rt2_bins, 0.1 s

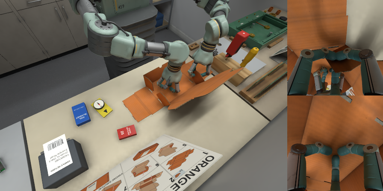R 523 -16 -4, 1 0 -100, -100 -1 -1, 13, tips 0 -16 126, 12 7 126, -11 8 126. L 555 122 40, 12 -21 -97, 88 48 0, 1, tips 0 9 129, 6 -1 129, -10 -5 131. Base. Camera 807 -365 578, -46 30 -84, 55 84 1

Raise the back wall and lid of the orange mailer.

0 128 128 128 128 128 128 203 128 128 128 128 128 128 128 128 128 127 126 126 127 130 134 251 128 128 128 128 128 128 128 128 128 128 128 128
